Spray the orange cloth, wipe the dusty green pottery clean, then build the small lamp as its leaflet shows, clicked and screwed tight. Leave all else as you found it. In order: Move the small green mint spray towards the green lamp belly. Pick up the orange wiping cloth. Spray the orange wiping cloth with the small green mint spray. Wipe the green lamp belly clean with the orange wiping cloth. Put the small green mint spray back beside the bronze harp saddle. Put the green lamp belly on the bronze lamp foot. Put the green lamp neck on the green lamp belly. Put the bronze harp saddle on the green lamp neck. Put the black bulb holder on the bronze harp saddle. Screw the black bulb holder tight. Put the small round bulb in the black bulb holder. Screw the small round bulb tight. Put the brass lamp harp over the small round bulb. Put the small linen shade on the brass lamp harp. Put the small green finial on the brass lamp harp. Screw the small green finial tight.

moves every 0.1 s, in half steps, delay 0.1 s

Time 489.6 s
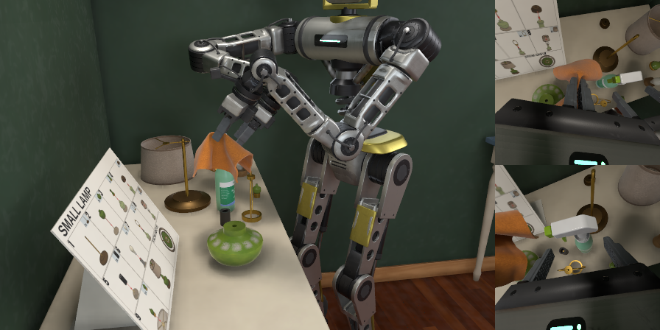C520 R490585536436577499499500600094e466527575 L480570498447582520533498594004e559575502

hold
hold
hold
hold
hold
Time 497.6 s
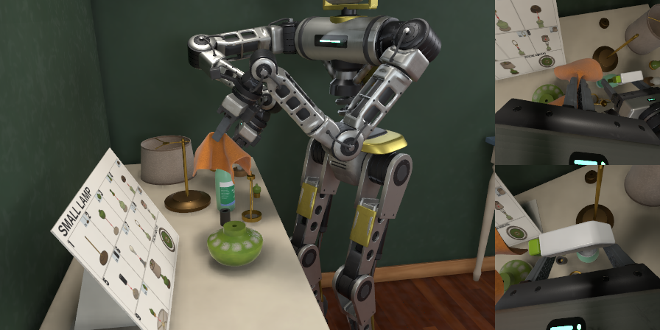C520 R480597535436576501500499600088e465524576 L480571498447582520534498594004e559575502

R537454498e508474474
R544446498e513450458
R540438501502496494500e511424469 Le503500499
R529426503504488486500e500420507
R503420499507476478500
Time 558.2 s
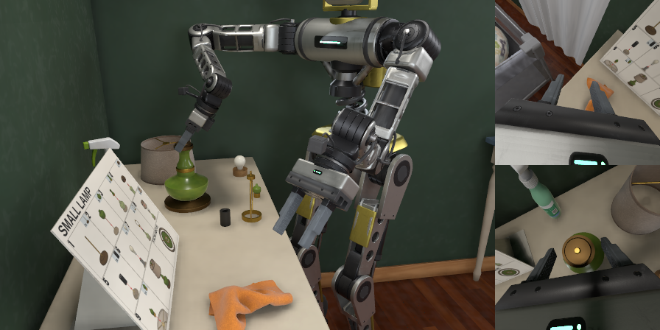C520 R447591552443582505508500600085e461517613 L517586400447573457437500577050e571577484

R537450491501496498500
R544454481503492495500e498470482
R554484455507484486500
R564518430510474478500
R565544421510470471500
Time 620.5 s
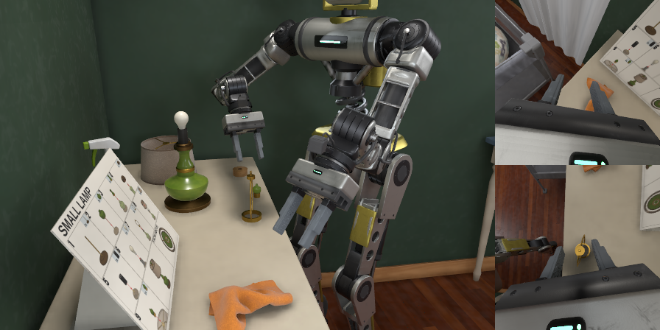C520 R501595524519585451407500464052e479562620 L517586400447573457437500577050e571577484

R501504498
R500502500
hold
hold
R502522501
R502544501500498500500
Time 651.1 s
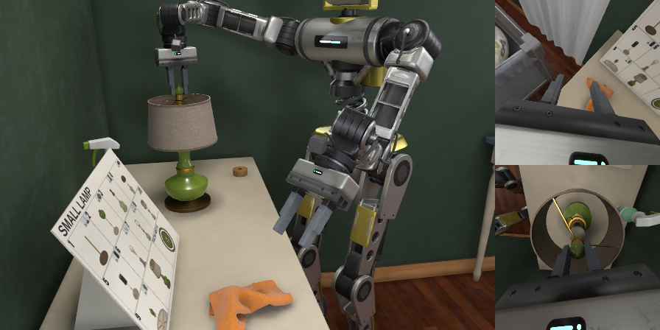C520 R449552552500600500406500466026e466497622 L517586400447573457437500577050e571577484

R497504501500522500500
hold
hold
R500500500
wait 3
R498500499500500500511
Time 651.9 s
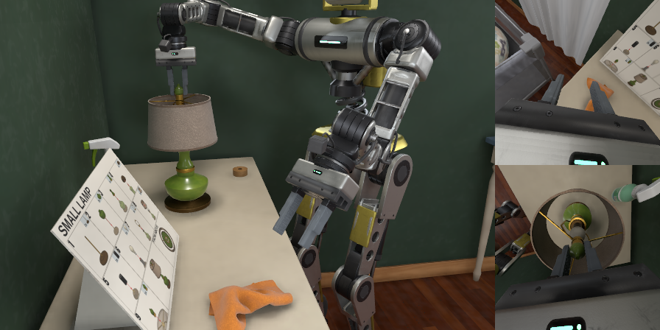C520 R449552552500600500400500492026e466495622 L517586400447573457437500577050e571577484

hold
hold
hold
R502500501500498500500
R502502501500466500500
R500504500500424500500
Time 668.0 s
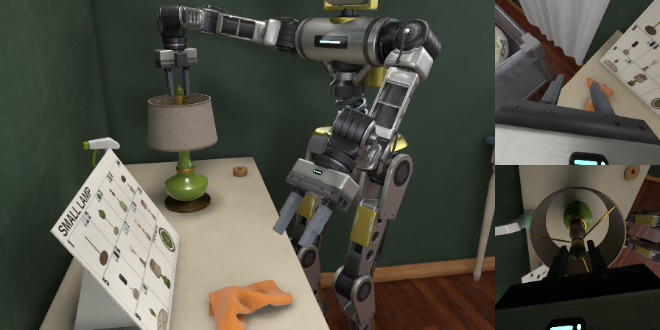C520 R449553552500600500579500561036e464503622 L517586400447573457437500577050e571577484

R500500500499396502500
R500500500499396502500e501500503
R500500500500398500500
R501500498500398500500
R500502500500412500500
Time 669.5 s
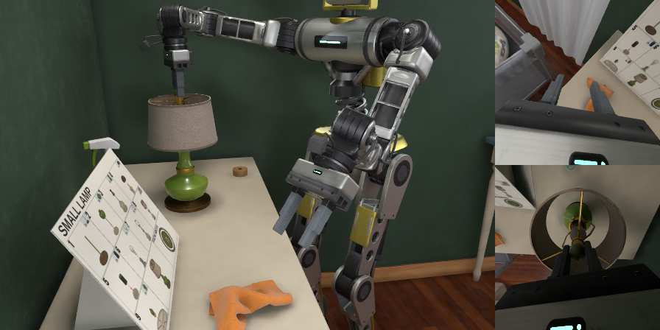C520 R449553552500600500464500593026e464505622 L517586400447573457437500577050e571577484

R500500500500602500500
R501500498500604500500
R501500498500604500500e501492498
R501500498500604500500
R501500498500604500500
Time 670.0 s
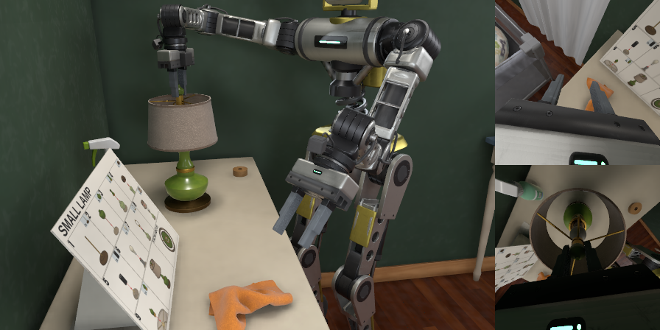C520 R449553552500600500556500583026e464503622 L517586400447573457437500577050e571577484

R499500497500604500500
R499500497500604500500e501492498
R499500497500604500500
R499500497500604500500
R499500497500604500500e501492498
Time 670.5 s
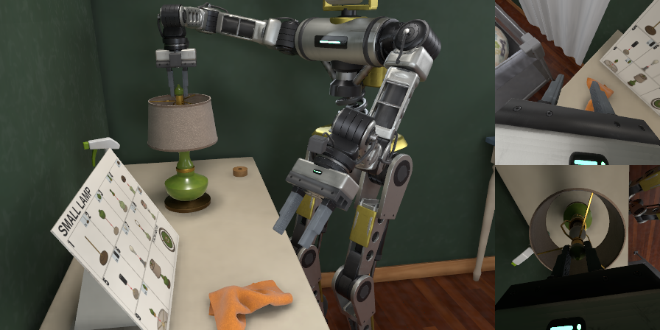C520 R449553552500600500600500499026e465502622 L517586400447573457437500577050e571577484

R499500497500602500500
R499500497500602500500
R498500499500604500500e502494501
R498500499500604500500
R498500499500604500500
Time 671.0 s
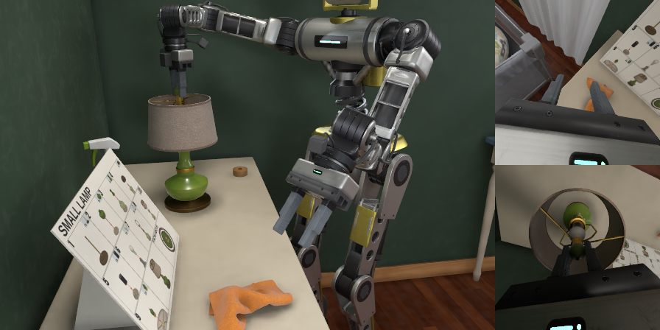C520 R449553552500600500555500417026e465500622 L517586400447573457437500577050e571577484

R498500499500604500500e501494498
R498500499500604500500
R498500499500604500500e503490499
R498500499500604500500
R498500499500606500500
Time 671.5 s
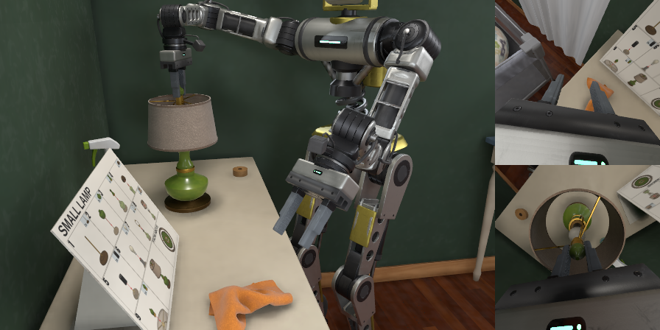C520 R449553552500600500462500408026e465499622 L517586400447573457437500577050e571577484

R498500499500608500500e503490499
R498500499500606500500
R499500497500606500500
R499500497500592500500
R498500499499552502500
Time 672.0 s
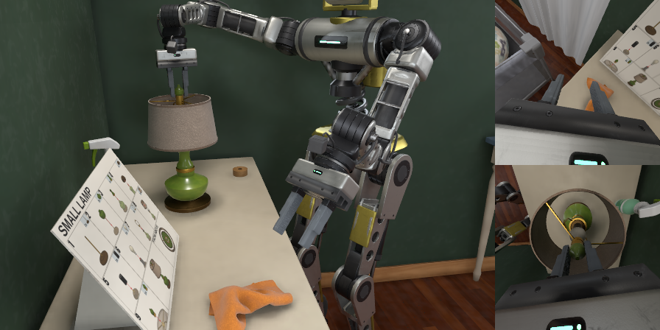C520 R449553552501600500402501479027e466497622 L517586400447573457437500577050e571577484

hold
hold
hold
hold
R500500500502502501528
hold
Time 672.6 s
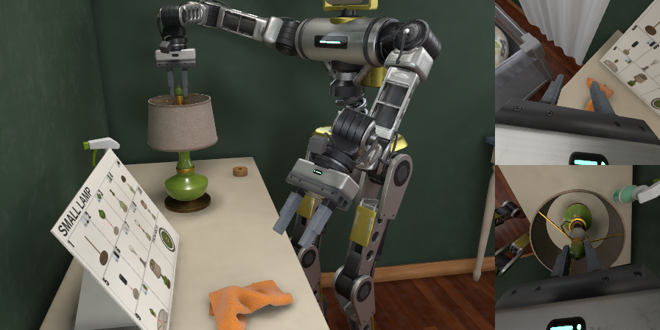C520 R449553552500600499400500492029e466497622 L517586400447573457437500577050e571577484

hold
hold
R500492500
R500470500
R500450500e507476497
R498440499498498499500
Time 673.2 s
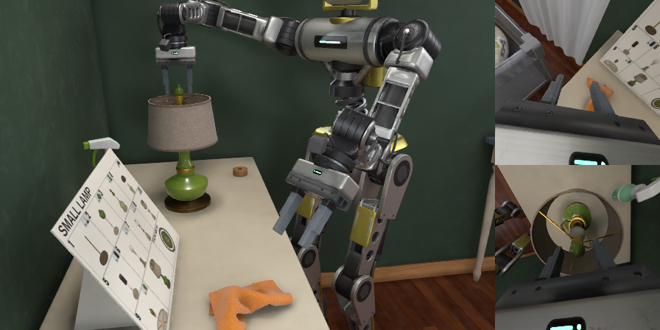C520 R449550552500600500400500492054e466496622 L517586400447573457437500577050e571577484

R491442484494496501500
R472454452484490506500
R456470422475488512500
R445490410472494517500
R441506408471502522500e491504463
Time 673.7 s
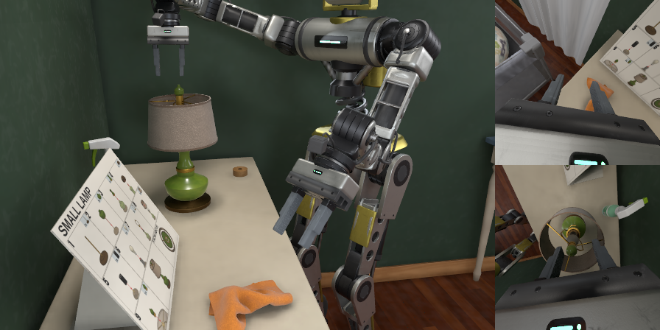C520 R443537542496599489401494486054e466491617 L517586400447573457437500577050e571577484

R440514410469506525500e492506466
R443516416472508524500e492510468
R450516431476508522500e493510471
R460514445481506518500
R472512462487506513500
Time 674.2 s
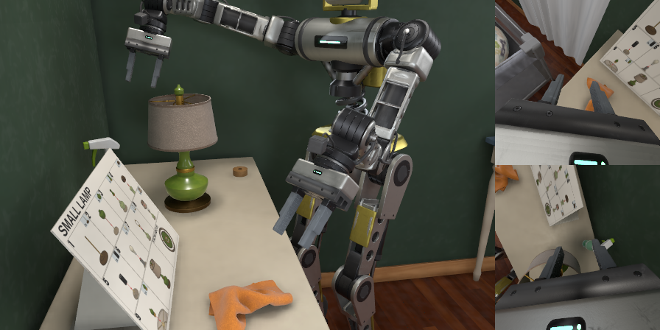C520 R428540519475590465404472495054e464493607 L517586400447573457437500577050e571577484

R482508476490504508500
R491504489
hold
R500500500499500502500
hold
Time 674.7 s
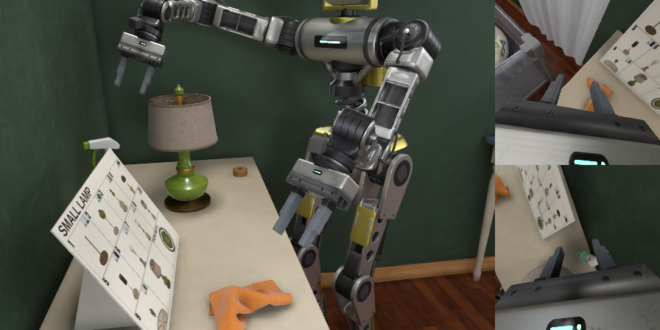C520 R424541513469586459406466500054e463495604 L517586400447573457437500577050e571577484

hold
hold
hold
hold
hold
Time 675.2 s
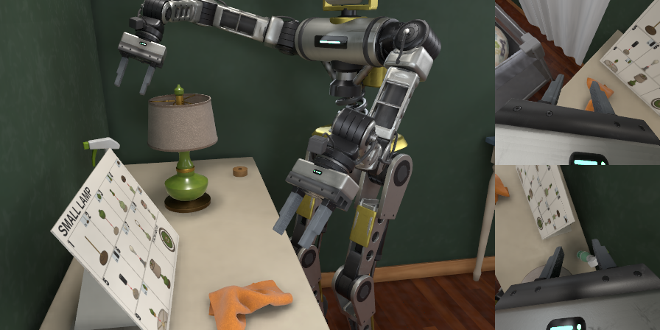C520 R424541513468585459406465500054e463495604 L517586400447573457437500577050e571577484

hold
hold
hold
hold
hold
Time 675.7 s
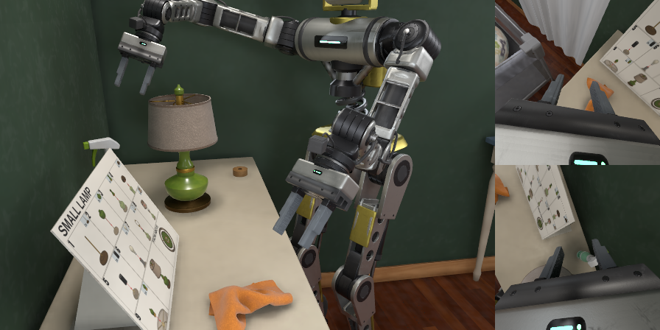C520 R424541513468585459406465500054e463495604 L517586400447573457437500577050e571577484

done
